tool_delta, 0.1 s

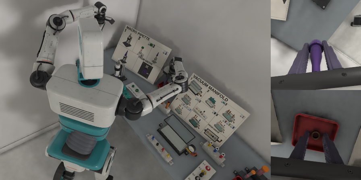R 426 1126 1079, 0 100 0, 68 0 -73, 37. L -110 906 1222, 0 100 0, -14 0 -99, 37. Base. Camera 1154, 12 74 67, 99 -16 0

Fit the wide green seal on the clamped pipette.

R489494466500499508500 L500501499500500500464 B500500500
